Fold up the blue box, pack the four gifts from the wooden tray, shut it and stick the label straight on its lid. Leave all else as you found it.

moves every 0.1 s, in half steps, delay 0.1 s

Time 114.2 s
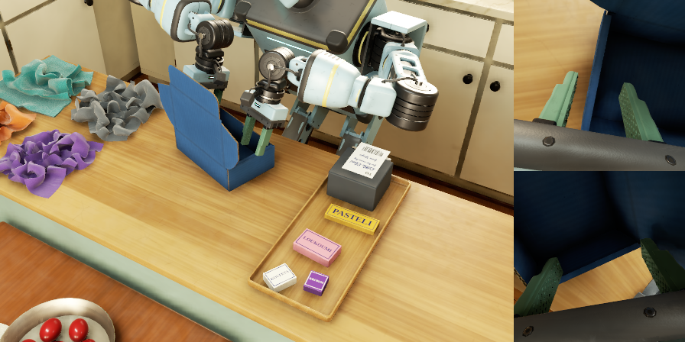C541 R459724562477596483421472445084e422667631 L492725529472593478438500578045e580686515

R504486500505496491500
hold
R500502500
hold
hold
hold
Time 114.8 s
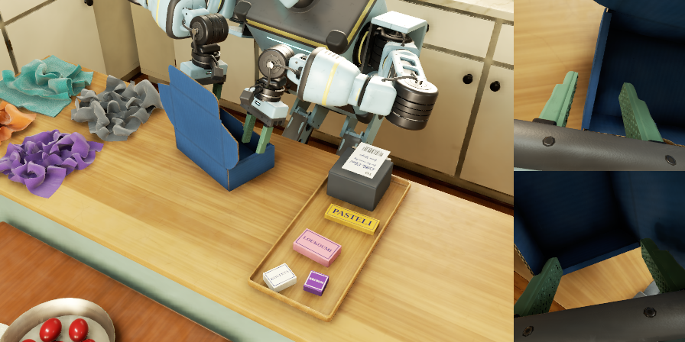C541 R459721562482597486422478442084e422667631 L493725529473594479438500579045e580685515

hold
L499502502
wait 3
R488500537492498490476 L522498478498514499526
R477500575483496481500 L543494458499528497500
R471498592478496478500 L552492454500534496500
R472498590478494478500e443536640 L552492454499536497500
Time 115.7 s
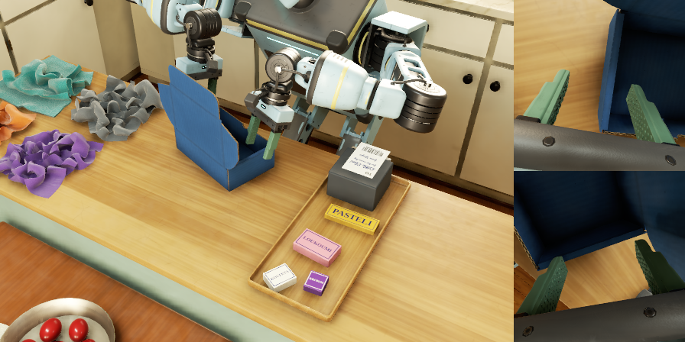C541 R457721570489597480421479442066e415670641 L497725525472594481446501584069e586687514

R473498589479494476500 L552494452501534498500
R476498584481494477500 L552494452502534497500
R485498554489496487500 L550496451500536496500
L547496451499534497500e543504509
L545496443499534497500
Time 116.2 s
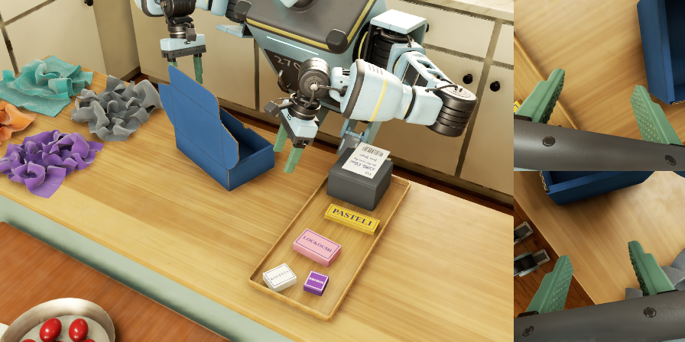C541 R450720591508593463420483442060e405681676 L510723513470595491474501596071e603691516

L539496442500536496500
L530498441500536496500
L525498438499534497500
L521500433499534497500
L517500431499534497500
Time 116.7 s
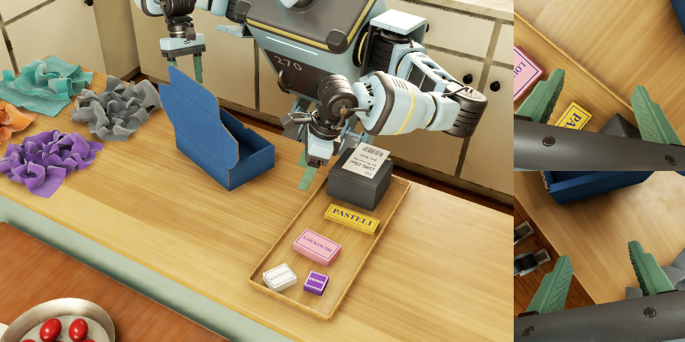C541 R450720591508593463420484442060e405681676 L521721496471596501510502600071e608692517

L516500433499534497500
L516500433499536497500
L516500433500536496500
L516500433500534496500
L514508436499534497500
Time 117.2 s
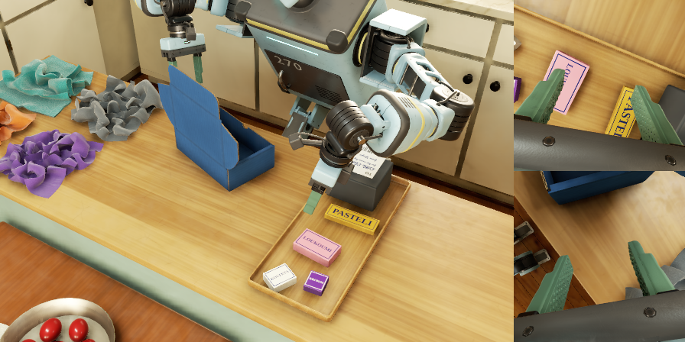C541 R450720591508593463420484442060e405681676 L525721477475596511541500591071e599692515

L513520447498530499500
L509552466498518499500e477508496
L504576481
R500500500 L502554492
L502518497498500499500
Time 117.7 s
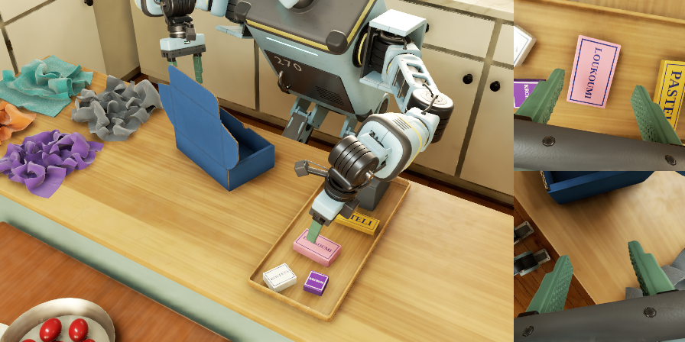C541 R450720591508593463420484442060e405681676 L528732465479597516560500580071e590694514

L500500500
hold
hold
hold
L494528499
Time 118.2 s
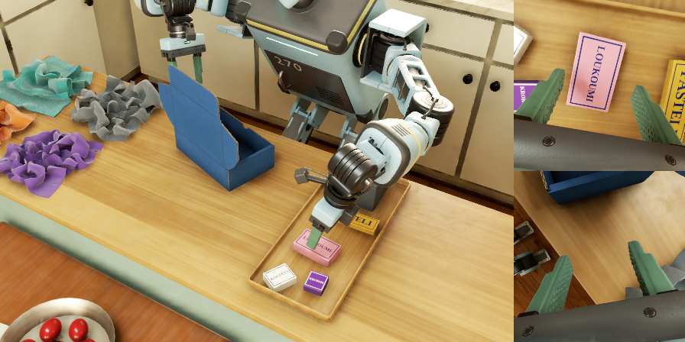C541 R450720591508593463420484442060e405681676 L528734465479597515560500580071e590695514

L489554496500502500500
L491556495
L497540498
L500520500
hold
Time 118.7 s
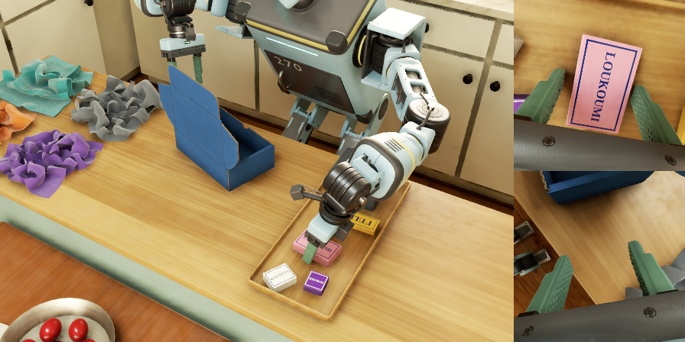C541 R450720591508593463420484442060e405681676 L526745464480597515560500580071e589700513

L500500500
hold
L500500500500500500497
hold
L500500500500500500497
hold
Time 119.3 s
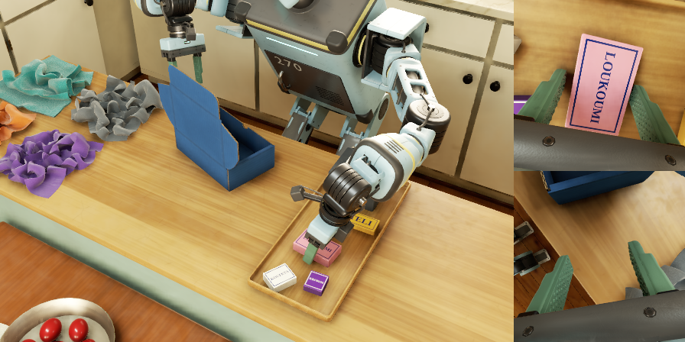C541 R450720591508593463420484442060e405681676 L526745464480597515560500580068e589701513

L500500500500500500497
hold
L500500500500500500497
hold
L500500500500500500497
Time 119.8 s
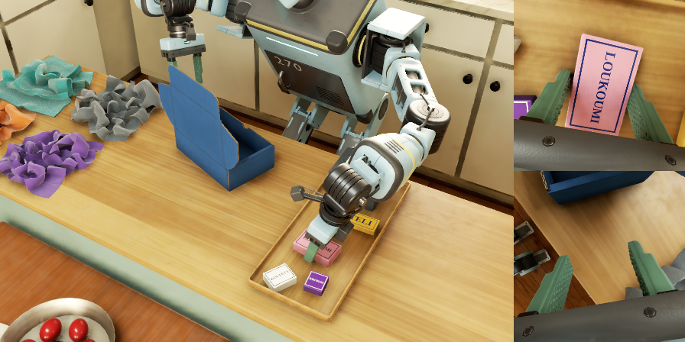C541 R450720591508593463420484442060e405681676 L526745464480597515560500580059e589701513

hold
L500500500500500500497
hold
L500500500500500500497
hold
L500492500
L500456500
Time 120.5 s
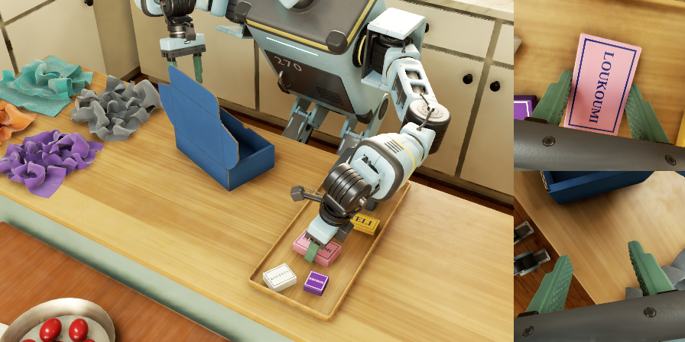C541 R450720591508593463420484442060e405681676 L526745464480597515560500580054e589701513

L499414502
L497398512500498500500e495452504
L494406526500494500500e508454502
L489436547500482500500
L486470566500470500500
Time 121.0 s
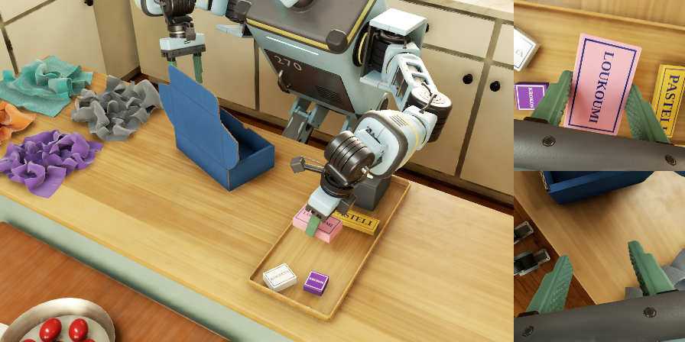C541 R450720591508593463420484442060e405681676 L526725467479597514559501581055e589691514

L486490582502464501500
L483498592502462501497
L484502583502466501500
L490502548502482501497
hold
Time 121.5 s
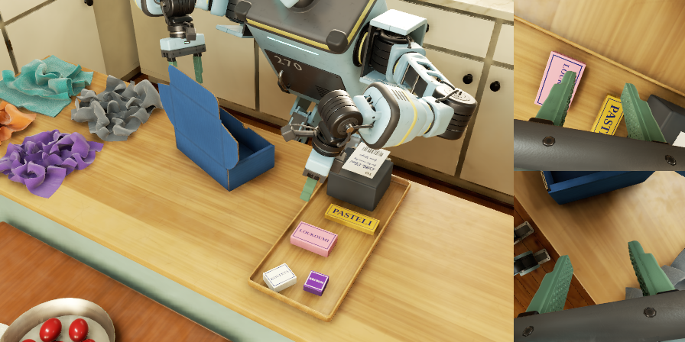C541 R450720591508593463420484442060e405681676 L522721488476597507531501595049e602692515

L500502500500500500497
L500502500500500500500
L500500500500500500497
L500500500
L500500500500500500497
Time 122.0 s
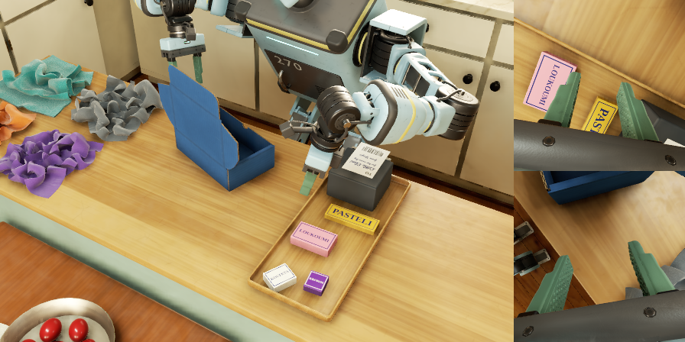C541 R450720591508593463420484442060e405681676 L522721490475597507529500596040e603693515

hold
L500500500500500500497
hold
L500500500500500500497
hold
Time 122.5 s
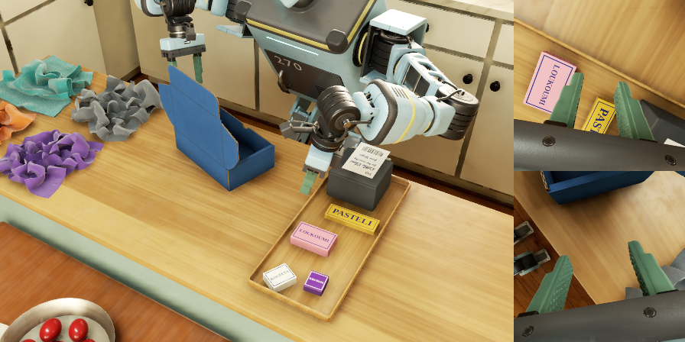C541 R450720591508593463420484442060e405681676 L522721490475597507529500596034e603692515

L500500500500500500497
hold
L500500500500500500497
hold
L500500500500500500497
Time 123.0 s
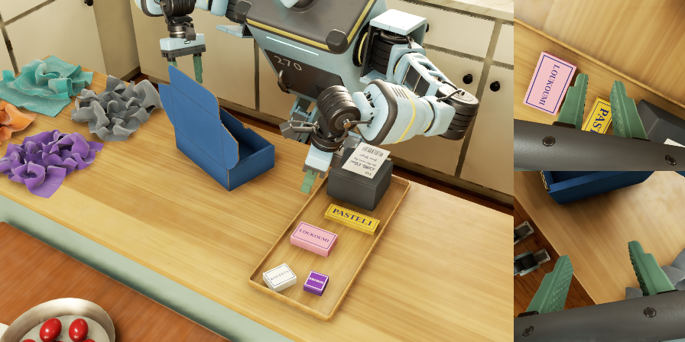C541 R450720591508593463420484442060e405681676 L522721490475597507529500596025e603692515

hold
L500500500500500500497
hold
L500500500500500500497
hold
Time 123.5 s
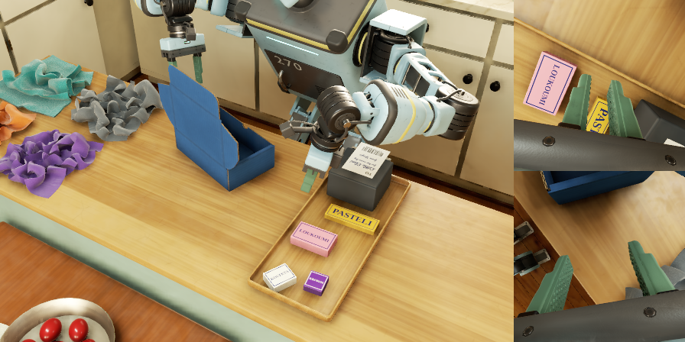C541 R450720591508593463420484442060e405681676 L522721490475597507529500596019e603693515

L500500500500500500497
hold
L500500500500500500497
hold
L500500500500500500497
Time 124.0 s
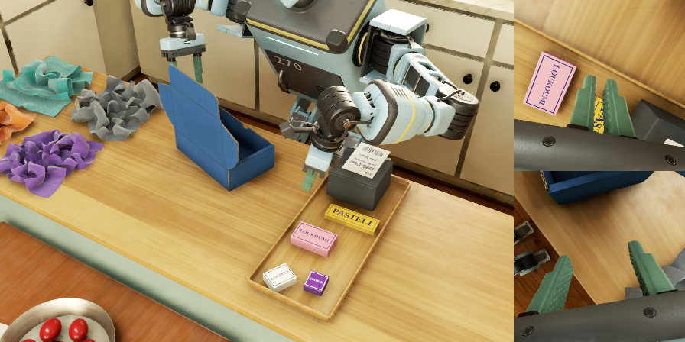C541 R450720591508593463420484442060e405681676 L522721490475597507529500596010e603692515

hold
L500500500500500500497
L502500485500504500540
L508500451500516500540
L512504424500526500540
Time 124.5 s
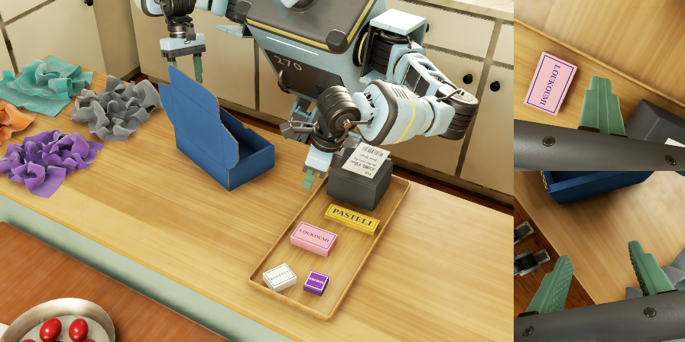C541 R450720591508593463420484442060e405681676 L522721489475597507530500595000e603692515

L514512418502528501540
L512530433503524499540
L506562462500512500530
L503572483498504499500
L503542495
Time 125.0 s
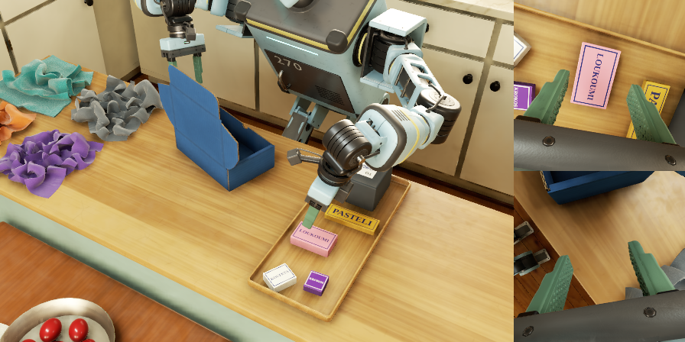C541 R450720591508593463420484442060e405681676 L525728471477596513549499587069e593695514

L500510500
hold
hold
hold
L503530499e509504501
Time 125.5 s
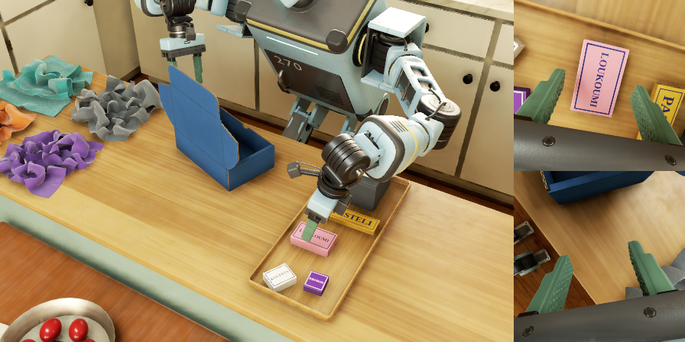C541 R450720591508593463420484442060e405681676 L525734471477597513549500587070e594697514

L504556500
L503556499
L500538500
L500520500
hold
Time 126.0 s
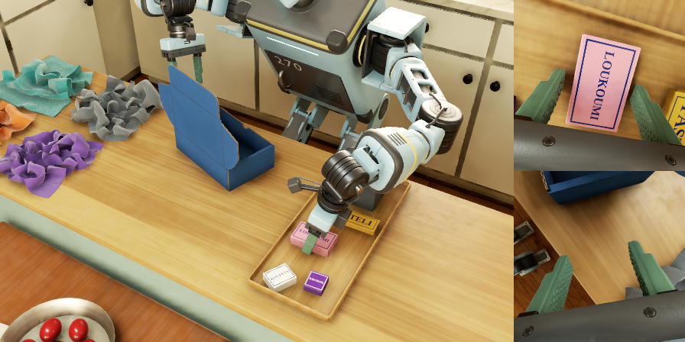C541 R450720591508593463420484442060e405681676 L525744471477597513549500587070e596701514

L500500500
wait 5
L500498500
hold
hold
hold
L500500500500500500497
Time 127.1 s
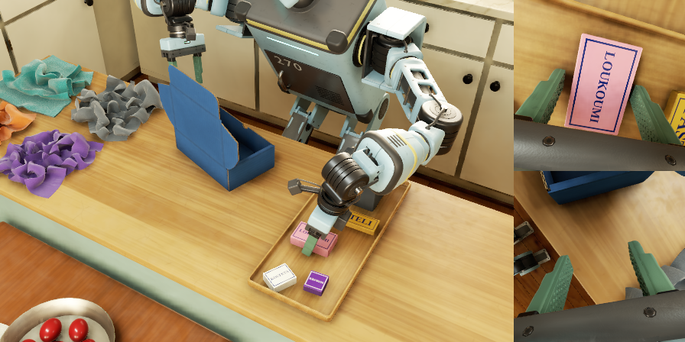C541 R450720591508593463420484442060e404681676 L525745471477597513549500587070e596701514

hold
L499500502500500500497
hold
L500500500500500500497
hold
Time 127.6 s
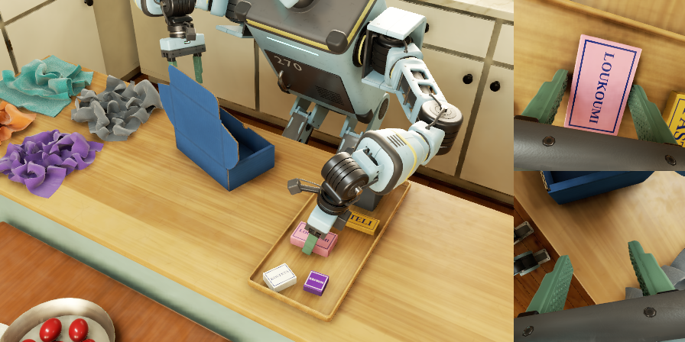C541 R450720591508593463420484442060e404681676 L525745471477597513549500587064e596701514

L500500500500500500497
hold
L500500500500500500497
hold
L500500500500500500497
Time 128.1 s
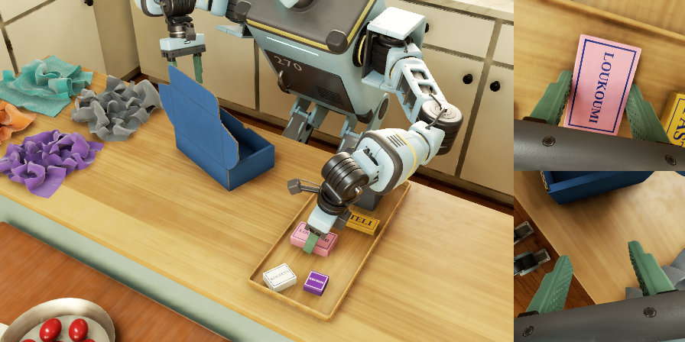C541 R450720591508593463420484442060e404681676 L525745471477597513549500587055e596701514

hold
L500500500500500500497
hold
L500476500
L500434500
L499402506
L496398519500498500500
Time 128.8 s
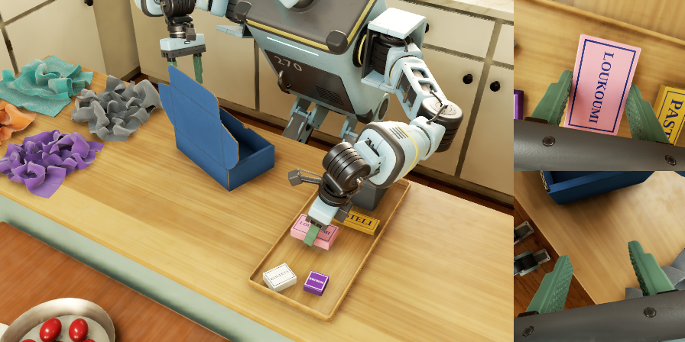C541 R450720591508593463420484442060e404681676 L525736471477597513549500587054e595699514

L492422537500488500500e512464503
L488454560500474500500
L486480580500464500500
L483492592500462500500
L478500596500462500500
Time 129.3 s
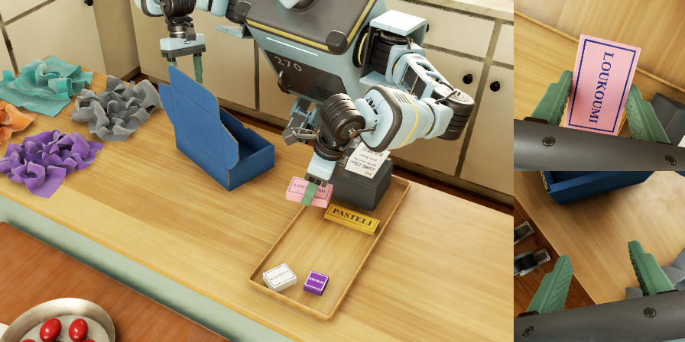C541 R450720591508593463420484442060e405681676 L523721486475597507530500595054e601692515

L475502594500464500500
L467500592500464500500
L457500588501462503500e485488498
L445500581501462503500e464484495
L436500576502462501500e441480493
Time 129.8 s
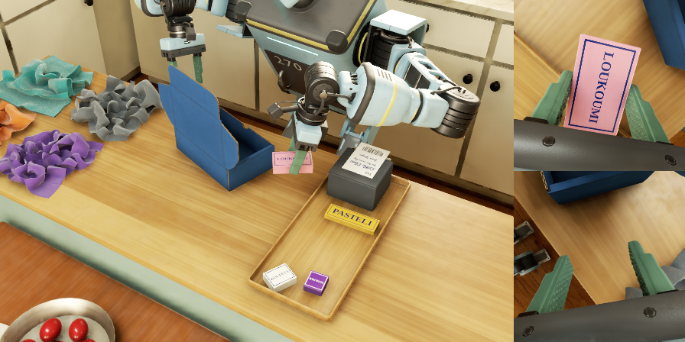C541 R450720591508593463420484442060e405681676 L514721511474597498495501600054e603691516

L431500573500462500500e427478494
L430498575500462500500e420478497
L433498574502462501500e415476503
L433500574502462501500e412476508
L431498573499462502500e408472515
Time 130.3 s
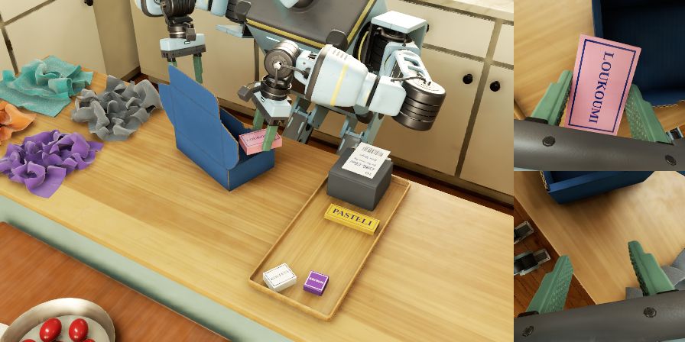C541 R450720591508593463420484442060e404681676 L496721532477597490460500592054e584686515

L431498573499462502500
L429504570500468500500
L423508564502480501500
L424524555502488501500
L432550541e427518529
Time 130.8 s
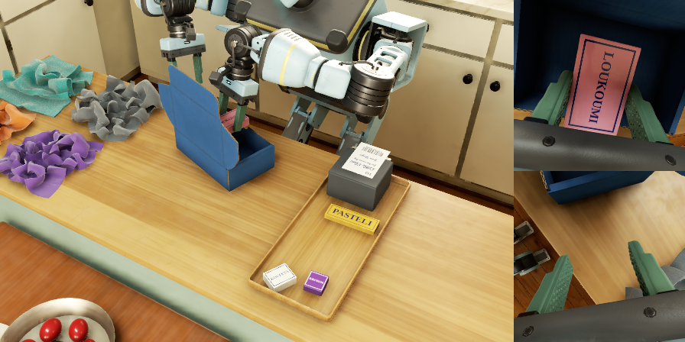C541 R450720591508593463420484442060e405681676 L476723551480597484437500578054e557680521

L453576525e453530516
L479594508e478544501
L497584501e493542496
L503556499
L502528501
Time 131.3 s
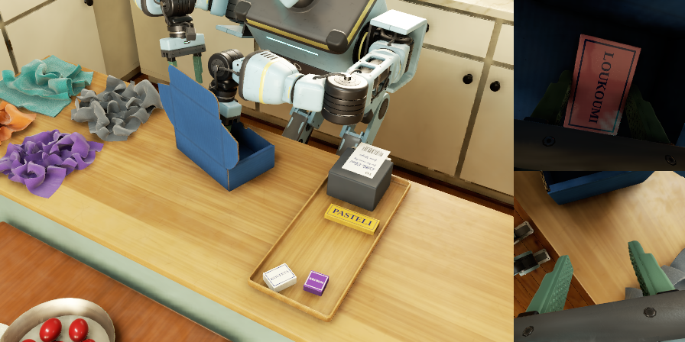C541 R450720591508593463420484442060e405681676 L468743555481597484436500577054e545689525

L500508500
hold
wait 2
L500500500500500500509
hold
hold
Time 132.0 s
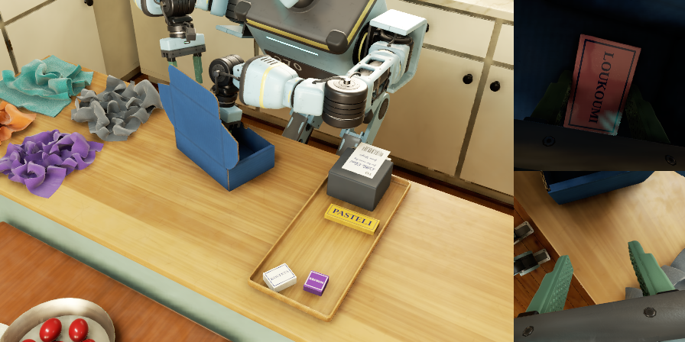C541 R450720591508593463420484442060e405681676 L468745555480597484436500577054e545691525

hold
L500476500
L500436500
L506408497
L519404491
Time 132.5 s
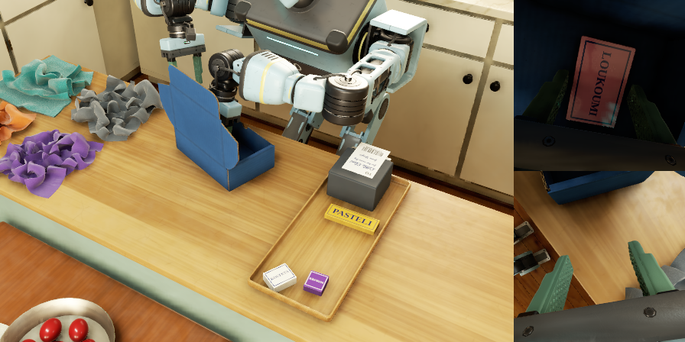C541 R450720591508593463420484442060e405681676 L468739555480597484436500577063e546688525

L541424478e541458489
L566454462e568474475
L581476450500508500500e587492467
L580490443500522500500
L575496440500532500500
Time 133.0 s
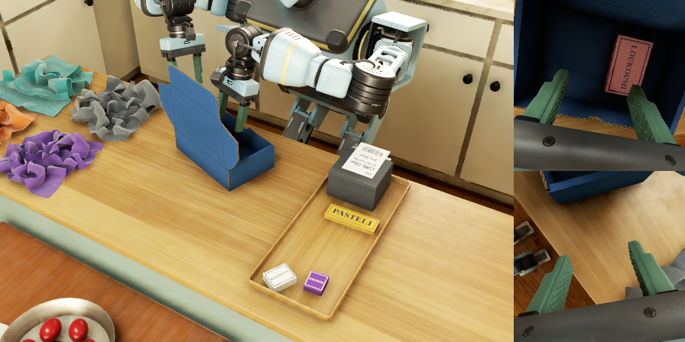C541 R450720591508593463420484442060e404681676 L481722547479597484438500578063e560680520

L572500438501534498500
L571500435499534497500
L571502435499536497500
L573500436500536500500e594522498
L571500435500536500500e589518503
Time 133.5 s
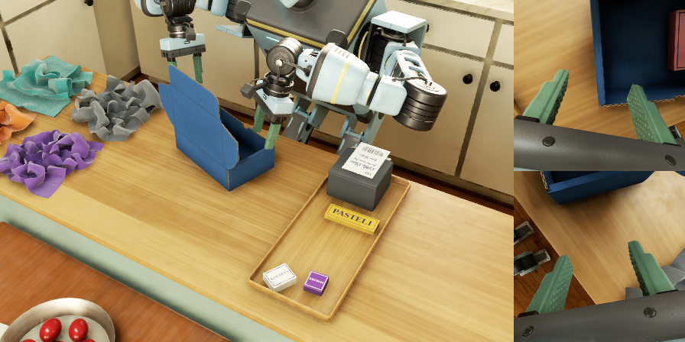C541 R450720591508593463420484442060e404681676 L501721530476597491466500594063e587687515

L573500436501536498500e581516508
L573500436501536498500
L573500436498536499500
L571500435498536499500
L571500435500536500500
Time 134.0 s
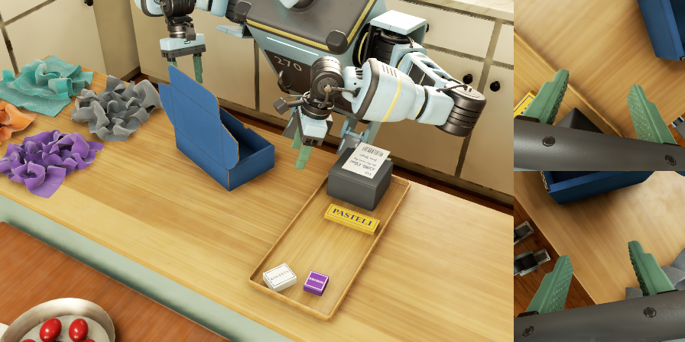C541 R450720591508593463420484442060e404681676 L520721512474597500499500600063e608692517

L572500438501536498500
L573500436501536498500e537506512
L573502436500536500500e531502511
L570508441498534499500e524504510
L562522446498532499500e518506506
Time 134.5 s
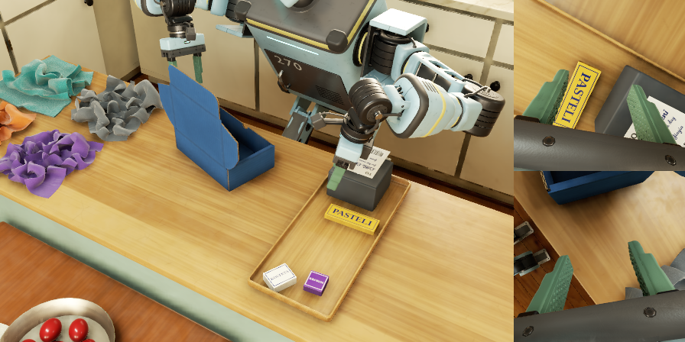C541 R450720591508593463420484442060e405681676 L540721495475596509532500595063e620694521

L544546461500524500500
L521576480500512500500
L509574493
L503536499
L500506500
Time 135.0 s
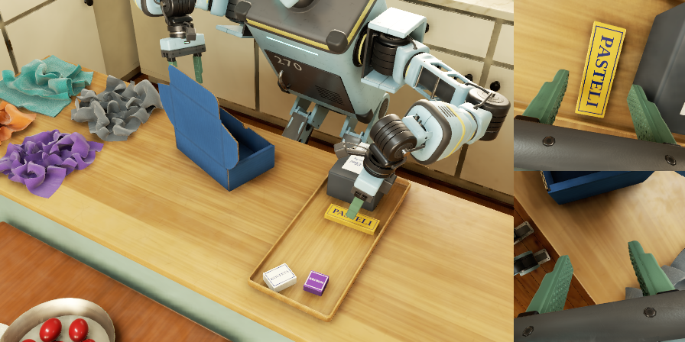C541 R450720591508593463420484442060e404681676 L550735486477596513548500588063e624699522

hold
hold
L492520502498500499497
L486540504
L489546503500500500497
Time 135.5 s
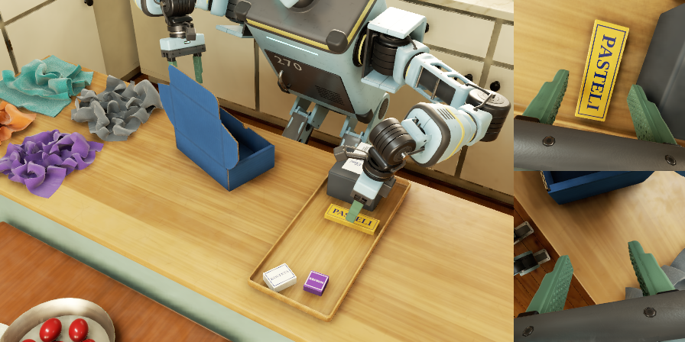C541 R450720591508593463420484442060e405681676 L549737486477597512548500588060e624700522

L497538501
L500522500500500500497
hold
hold
hold
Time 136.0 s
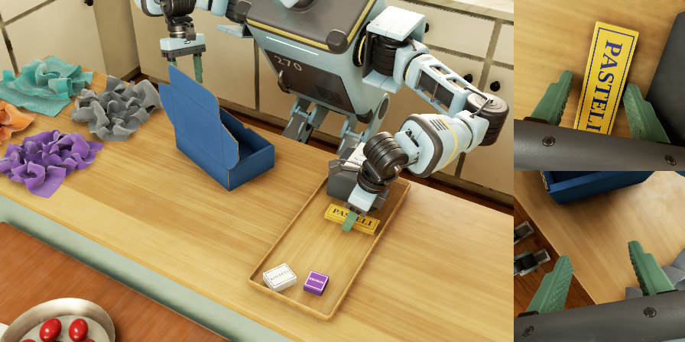C541 R450720591508593463420484442060e405681676 L548745486477597512548500588054e624702522

L500500500500500500497
hold
L500500500500500500497
hold
L502500501500500500497
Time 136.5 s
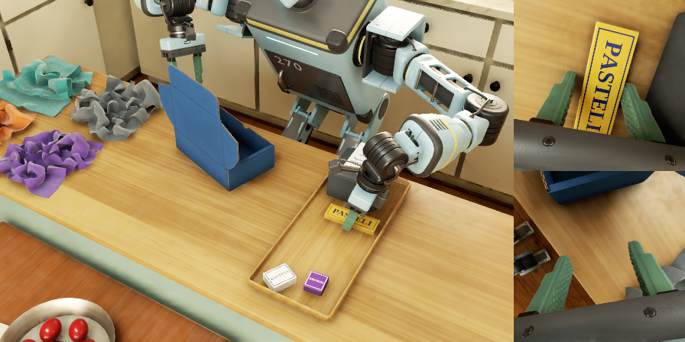C541 R450720591508593463420484442060e405681676 L548745486477597512548500588048e624702522

hold
L500500500500500500497
hold
L500500500500500500497
hold
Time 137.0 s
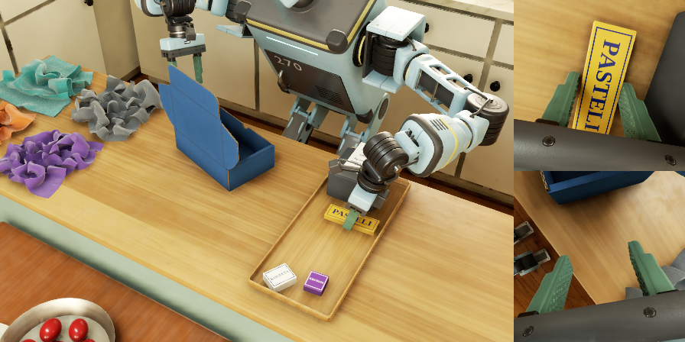C541 R450720591508593463420484442060e405681676 L548745486477597512548500588040e624702522

L500500500500500500497
hold
L500476500
L500432500
L494402503500498500500e487470495
L487400511e480464491
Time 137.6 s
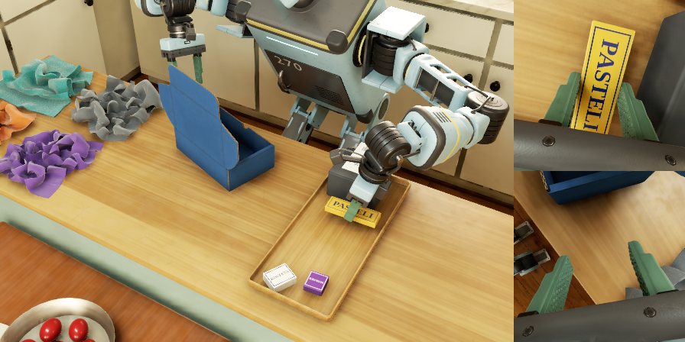C541 R450720591508593463420484442060e405681676 L548736486477597512548500588040e624701522

L474422520500490500500
L464456530500474500500
L453478537500466500500
L446494545500462500500
L442500547499462502500
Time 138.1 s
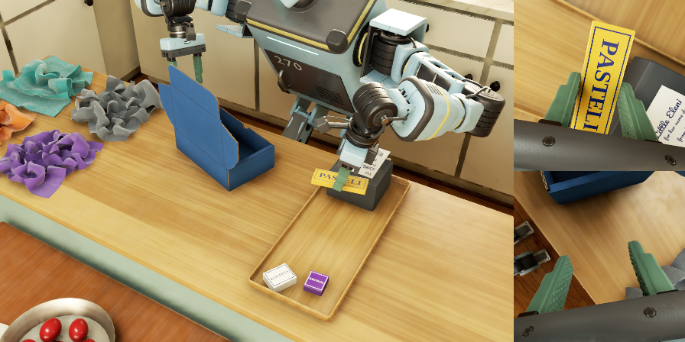C541 R450720591508593463420484442060e405681676 L540721493476597508533500594040e619694520

L441502549499462502500e476492490
L441500549502462501500e468488491
L441500549502464501500e462486489
L441500549500464500500e454490487
L442498547500462500500e453486489
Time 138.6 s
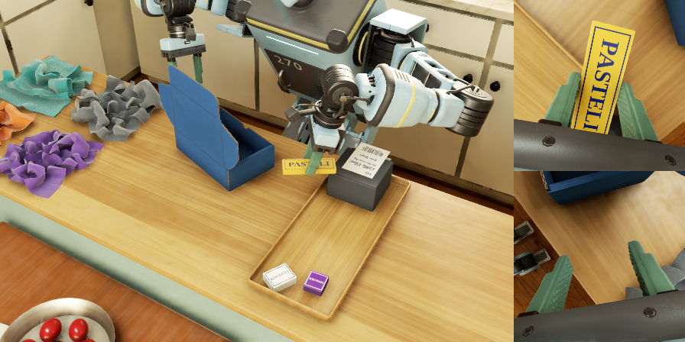C541 R450721591508593463420484442060e405681676 L523721508474597498495500600040e611692518

L441498549499462502500
L442500547499462502500
L443502550502462501500
L441500549502462501500
L441498549499464502500
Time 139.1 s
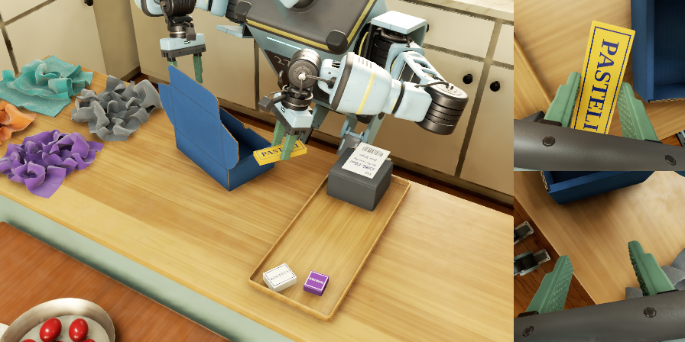C541 R450720591508593463420484442060e405681676 L507722521477597490460500592040e596689515

L441500549499464502500e426476503
L439504548500468500500e422478507
L429508549500478500500e411482513
L427526545500488500500
L432550537
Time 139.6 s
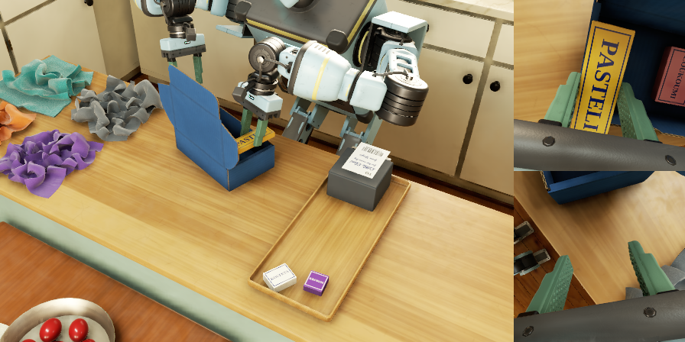C541 R450720591508593463420484442060e405681676 L489723534480597483437501577040e574683516

L454576524
L478594510
L496584502e499542495
L502556501e502526497
L502528501e504512498
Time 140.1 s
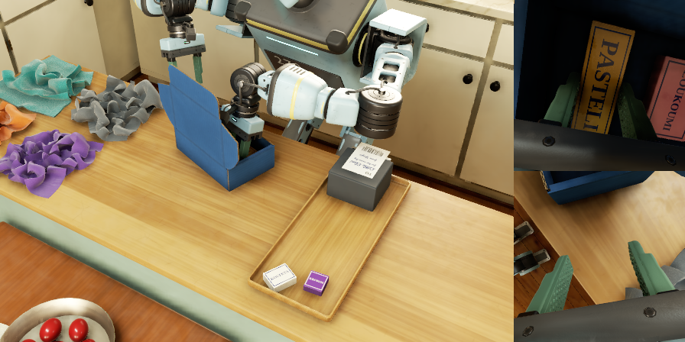C541 R450720591508593463420484442060e405681676 L481743539480597483436500577040e563692517

hold
hold
hold
L500500500500500500520
hold
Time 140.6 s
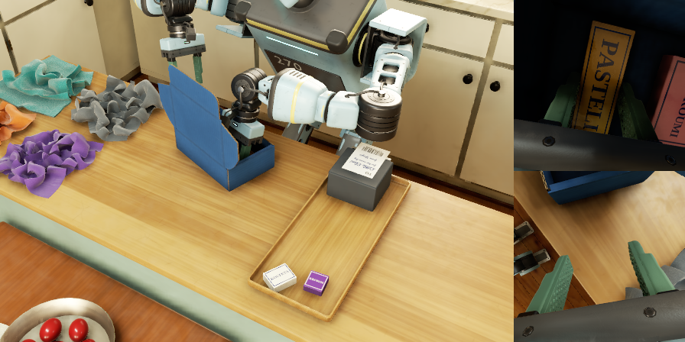C541 R450720591508593463420484442060e405681676 L481746539480597483436500577040e563694517

hold
hold
L500476500
L500436500
L506408497
